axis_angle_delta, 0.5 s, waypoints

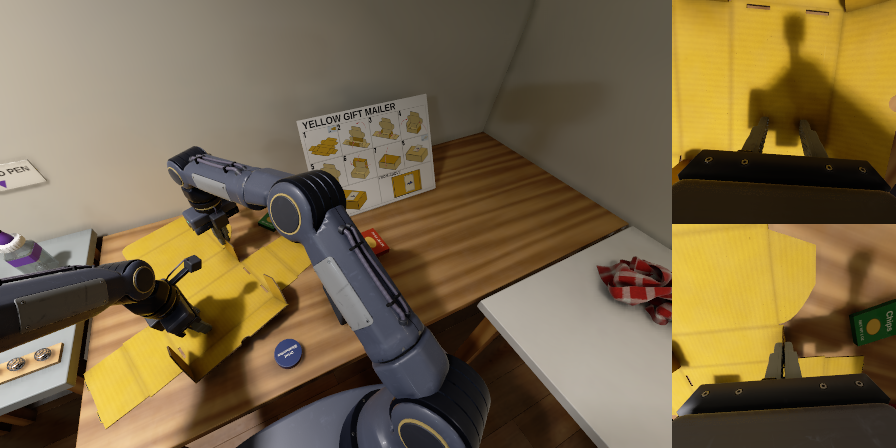R 607 24 61, -1 0 -100, 35 -94 0, 2. L 431 122 17, 8 -22 -97, -94 -35 0, 44. Base. Camera 44 -34 634, 62 -29 -73, -43 -90 0

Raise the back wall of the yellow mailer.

right position: -3.0 -1.2 1.7; rotation: 0.63 -0.69 0.36 1.6; gripper: 0.3
left position: -0.3 0.0 -1.3; rotation: 0.42 0.71 -0.56 0.4; gripper: 4.4
base: 0.0 0.0 0.0
